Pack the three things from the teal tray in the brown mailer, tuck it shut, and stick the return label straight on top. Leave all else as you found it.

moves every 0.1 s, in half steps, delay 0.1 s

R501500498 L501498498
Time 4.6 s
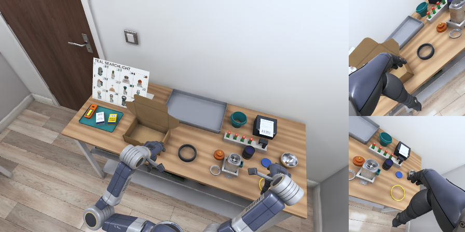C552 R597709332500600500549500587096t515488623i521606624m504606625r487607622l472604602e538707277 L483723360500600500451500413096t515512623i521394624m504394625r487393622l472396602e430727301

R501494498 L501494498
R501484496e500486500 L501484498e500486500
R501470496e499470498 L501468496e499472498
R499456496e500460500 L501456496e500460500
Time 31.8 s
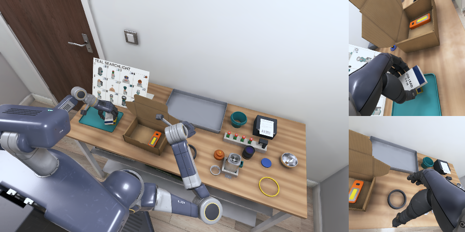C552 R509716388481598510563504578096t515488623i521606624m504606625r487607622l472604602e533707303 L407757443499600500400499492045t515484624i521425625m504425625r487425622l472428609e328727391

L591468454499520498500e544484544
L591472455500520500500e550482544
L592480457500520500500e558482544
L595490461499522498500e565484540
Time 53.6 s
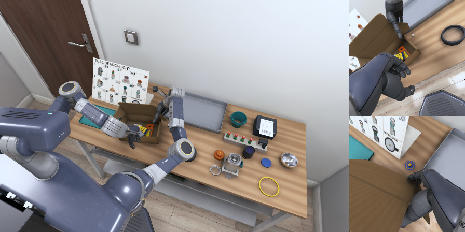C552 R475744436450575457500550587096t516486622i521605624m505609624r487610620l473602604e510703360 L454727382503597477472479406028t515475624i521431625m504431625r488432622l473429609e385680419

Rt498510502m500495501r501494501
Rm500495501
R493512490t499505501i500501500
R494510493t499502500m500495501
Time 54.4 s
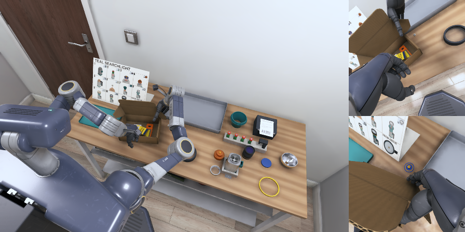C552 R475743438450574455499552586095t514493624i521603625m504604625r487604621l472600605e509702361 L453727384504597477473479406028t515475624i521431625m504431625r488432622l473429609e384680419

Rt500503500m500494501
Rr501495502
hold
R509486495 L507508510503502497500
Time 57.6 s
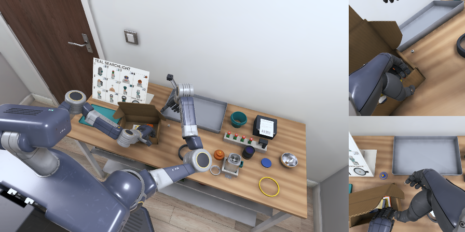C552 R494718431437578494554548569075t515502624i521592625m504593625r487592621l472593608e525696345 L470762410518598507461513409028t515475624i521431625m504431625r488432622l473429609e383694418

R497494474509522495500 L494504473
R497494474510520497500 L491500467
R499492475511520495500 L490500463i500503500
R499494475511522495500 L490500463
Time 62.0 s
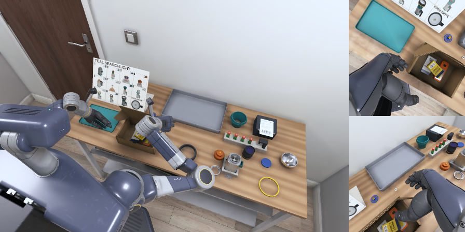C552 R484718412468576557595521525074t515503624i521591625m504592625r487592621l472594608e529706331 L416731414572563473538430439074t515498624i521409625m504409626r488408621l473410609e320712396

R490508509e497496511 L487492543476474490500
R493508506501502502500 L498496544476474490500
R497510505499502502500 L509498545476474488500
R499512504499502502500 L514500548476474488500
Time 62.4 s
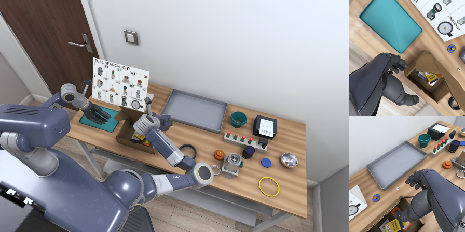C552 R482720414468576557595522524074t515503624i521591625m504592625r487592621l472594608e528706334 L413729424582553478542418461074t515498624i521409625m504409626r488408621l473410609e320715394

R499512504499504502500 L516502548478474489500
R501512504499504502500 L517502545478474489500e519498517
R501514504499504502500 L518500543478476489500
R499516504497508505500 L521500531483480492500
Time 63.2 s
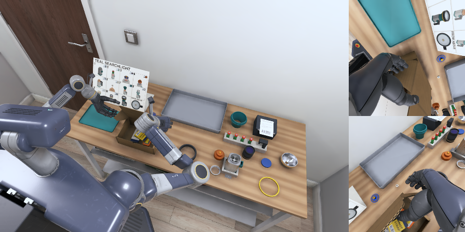C552 R482727418467576556594531513074t515503624i521591625m504592625r487592621l472594608e524710337 L422729441593537492537407498074t515498624i521409625m504409626r488408621l473410609e329716400

R494504500489518526500 L518498491498500501500
R493500498489514528500 L515498494496500501500
R495500497490508532500 L513498494r500500501
R496498499493504535500 L511498495
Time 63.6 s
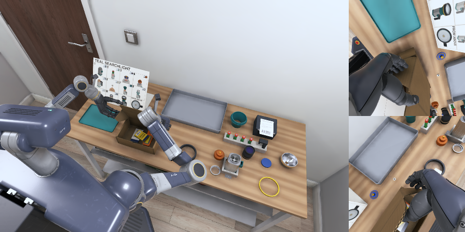C552 R481728418460574554587549498074t515503624i521591625m504592625r487592621l472594608e522712340 L426729439593537492537407501074t515498624i521409625m504409626r488408621l473410609e332716402

R498498499496502537500 L511496495
R499498498498498536500 L510496493502500499500
R499498498500494535500 L510496493
R502498499504492536500e496526470 L512498492502500499500
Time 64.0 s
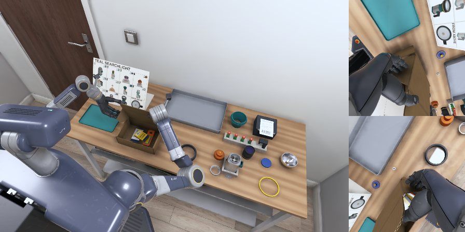C552 R479728418442563552571570494074t514503624i521591625m504592625r488592621l472594608e520718336 L429729439593537492537407501074t515498624i521409625m504409626r488407622l473410609e333715403

R502500499508492535500 L511498495504500499500
R504502499510492535500 L511498495r499502500
R502502499509492533500r500500501 L509498493502500499500
R500500500505494519500 L507498496r500501500
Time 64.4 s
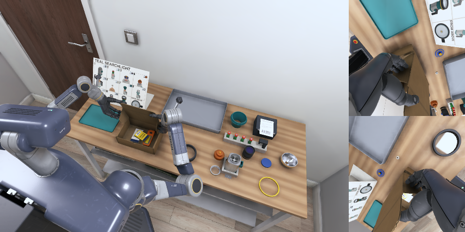C552 R479727418425543550550586502074t515503624i521591625m504592625r488592621l472594608e518725330 L431728438593537492537407499074t515498624i521409625m504408625r487408622l473410609e334715404

R498500501502498508500t501499501 Lm500501500r500499500
hold
Rm500499501r500500499
R495500497i500499500 L499500496503500497500m500501500
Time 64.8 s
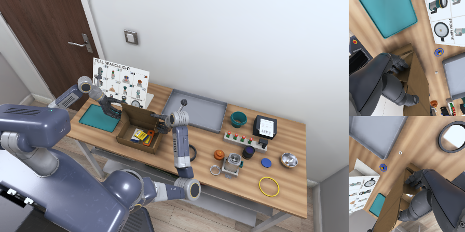C552 R480727419420534549542591505075t515502625i521591625m504592625r488592622l472594608e517727328 L432728438593537492537407498074t515498624i521409625m504408625r487408622l473410609e335715404

R492500492507500496500t501505500i500497500m500498500 L495500489515498494500e482512482
R487502483517500493500 L493502481526496490500e472524466
R485508475524500491500t500504500 L490506474532496489500
R483512469528500490500t500502500m500497500 L489510468534498488500
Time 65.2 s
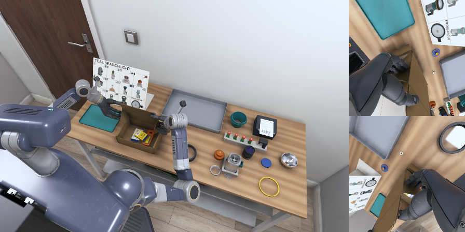C552 R479727417421534551544589510071t515505625i521589625m504593625r488592621l472594608e516730325 L431729436594534497534406489074t516498624i521409625m504408625r487408622l473410609e331718400

R484518465530500489500 L488516464534500488500
R486522465533500491500t500499499i500501500m500497500e431562426 L490520463534500488500m500502500
R486526465535500490500e405564423 L490524465534500488500t498500500e481554410
R484528465534498488500t500498500 L490524465532500489500e487550402
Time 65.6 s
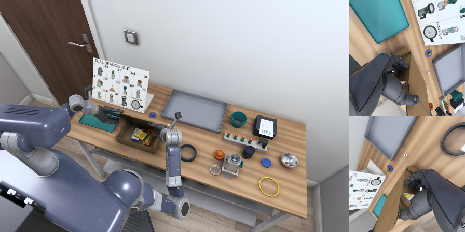C552 R476731411423527558551581529069t515506625i521589625m504593625r488592621l472594608e504742310 L429732430596526506526410466074t516498624i521409625m504408625r487408622l473410609e326730385

R486526471528498490500i500501500 L492522471528500490500m500502501e494542406
R488522479523500492500 L493520477523500492500t498499500
R491520482521500492500t500498500i500501500m500498501 L496518480521500494500
R491518484521500494500i500501500e310504541 L497520482521500494500t498499500m501502500
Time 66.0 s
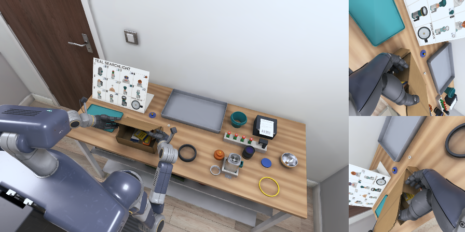C552 R474736405425519563556569546072t515504625i521590625m504593625r488592621l472594608e476753299 L427736424598517511520417447074t516498624i521409625m504408625r487408622l473410609e324738365

R489518484523498493500m500497501e318478556 L495520483523500492500e472490446
R487524483521498492500m500496500e354464543 L495522481523502492500t497499500e463478456
R490520486515498494500 L496518485515502496500e475482472
Rm500495500 L500508492506500498500e490494488
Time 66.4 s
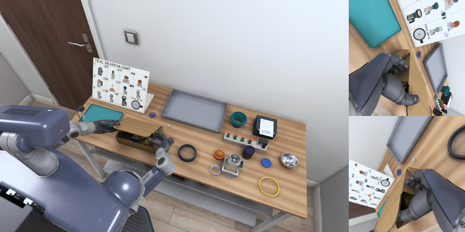C552 R473740402426513566560557556074t515503625i521591625m504594626r488592621l472594608e438750308 L426740420599510513516427434074t516498624i521409625m504409625r487408622l473410609e319737353

R497502497 Lt497499500
Rm500495500
R497500497m500495500 Lt497499500m500501500
R514498492
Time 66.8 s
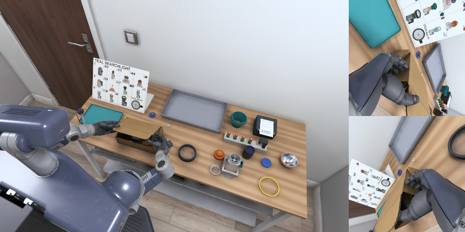C552 R473741401426512566560555558074t514503625i521591625m504593625r488592621l472594608e435749309 L426741420599509513516428432074t515498624i521409625m504409625r487408622l473410609e318736351

R542498486498498501500m500495500
R557492490494498500500
R556486499487498499500m500502500
R541478511483496499500m500503500e677512442
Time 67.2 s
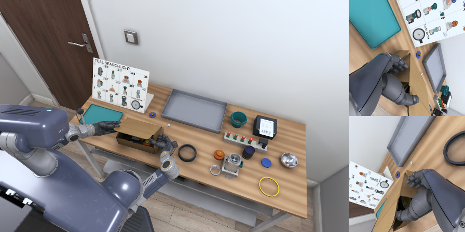C552 R480741400425514565560556558072t514503625i521591625m504588625r488592621l472594608e446753307 L425741420599509513515428432074t515498624i521409625m504409625r487408622l473410609e318736351

R519468530482496497500t503499500e694488458
R492464544484496496500t501500500 Lm499500501
R462474542485496498500
R454486530487498497500
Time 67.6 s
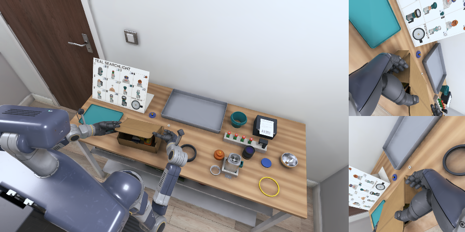C552 R484735406423523560559562552073t515502625i521591625m504591625r488592621l472594608e485751300 L426741420599509513516428432074t515498624i521409625m504409625r487408622l473410609e318737351

R472494512
R492498500498500501500
Lm500499499
Lt499499499
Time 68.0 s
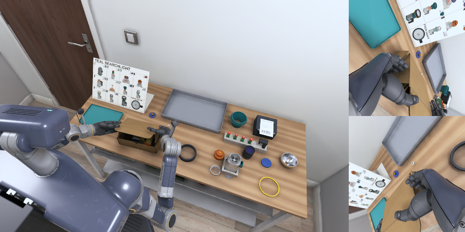C552 R478734410423528557559564549073t515502625i521591625m504591625r488592621l472594608e493749304 L426741420599509513515428432074t514498624i521409625m503409626r487408622l473410609e318737351

Lm501500499
hold
R501500498 Lt499499500
hold
R501500498
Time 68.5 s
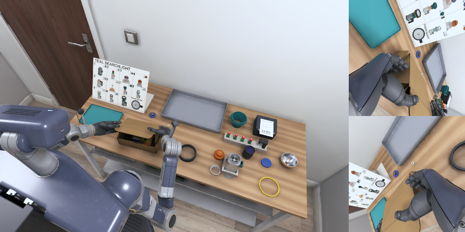C552 R478734410423528557559564549073t515502625i521591625m504591625r488592621l472594608e493749304 L426741420599509513515428432073t514497624i521409625m504409625r487408622l473409609e318737351

Lt500500501
hold
Rt500497500i500503500m500504500r500503500l500502499 Lt500495500i500502500m500503500r500502500l499502501
R503498503500498500500t500489500i500512500m500512500r500511500l500508496 L502484508505502511500t500488500i500511500m500511500r500510500l499511501e503498532
R509498510500496500500t500486499m500515500r500514500l500510495 L505464519511506526500i500512500m500512500r500511500l499511500e516500572
R511498516499494498500i500507499 L509454524513508532500t500489500i500512500m500512500r500511500l500509499e524498593
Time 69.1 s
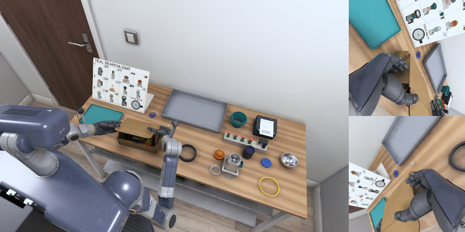C552 R479734410422528557559564549082t515498625i521596626m504595626r487596621l473595607e493748304 L426740420598512513517429431066t515493624i521412625m504413625r487411622l473413610e318736354

R513496517499492496500i500504499r500505500l499506497 L507454523511508532500t500490500i500512500m500512500r500512500l500509499
R511496516500488492500 L498460515510514528500t500490500i500511500m500511500r500512500l500505500
R509496516499486484500 L488466508511520524500t500491500i500505500m500505500r500506500l500506500
R508496521498482478500 L476474503510524522500t500497500i500503500m500503500r500504499
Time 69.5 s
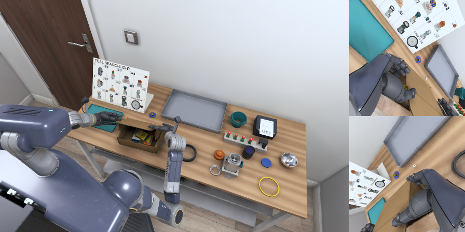C552 R481734414420531551557563552096t515488623i521603625m504606625r487607621l472604603e501745307 L427731425594534507527441424036t515480625i521429626m504429625r487427622l473426609e321732375

R507496523497480474500e555458532 L470480496508528521500t500501500m499500500
R505498524499478473500e549458534 L471484487507530519500t500495499i500505499m500503500
R501500525499476475500e539462537 L475486476508530521500t500498500i500501500m499500500
R498504523498476478500e531464537 L480490458508526523500t500493499i500503500m500501500
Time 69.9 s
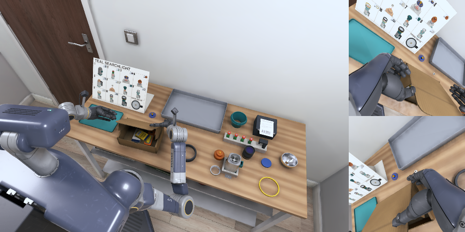C552 R483734419420546539560553560096t515488623i521604625m504606625r487607621l472604602e512736314 L421727424587549491519450416030t515477624i521432625m504431625r487430621l473429609e314720381

R496506522498476480500 L486494444509524524500t500501500i500498500
R494506523499474482500 L489498432510524526500
R492506523499474484500 L490500428511524526500i500498500e498456530
R490508524499474484500 L496500428511524526500
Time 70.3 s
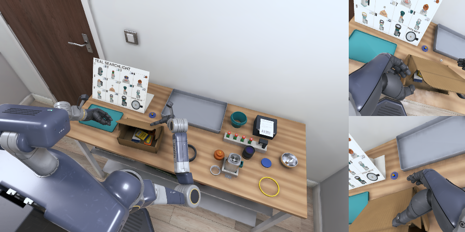C552 R482736423423559522554544571096t515488623i521604625m504606625r487607621l472604602e517729322 L417727412573565479511459410026t515474624i521433625m504432625r487430621l473429609e310711385

R486510525498472486500 L505498430510524526500
R482512526496470487500 L519496434510524526500
R478514525495468489500 L531498439509522524500e585444596
R475516524493468490500 L541498445509522524500e613428599
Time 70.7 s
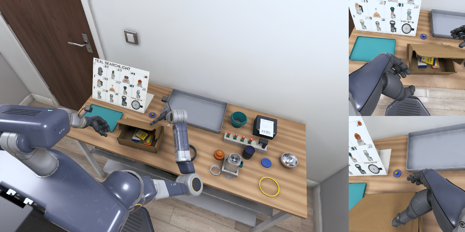C552 R479738429427568505542540581096t515488623i521604625m504606625r487607621l472604602e519723332 L417727397554580473502467405028t515475624i521432625m504432625r487430621l473429609e317701399

R473514522493468491500 L545496448511522524500e631428588
R471514521490466493500 L550496455508522523500e638444563
R468516517488466493500 L552496464508520521500e630460542
R465516514486468496500 L553496475507518519500e615464526
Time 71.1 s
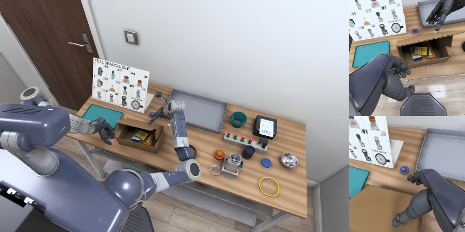C552 R474742433433572482523544587096t515488623i521604625m504606625r487607621l472604602e517715345 L426727387534590472492474404028t515475624i521432625m504432625r487430621l473429609e343686418

R463516510484470496500 L553496481507516519500
R466518505484470496500 L552496485507516519500
R467522501484470496500 L553496487507516517500
R470526490484474496500 L553496489507516517500
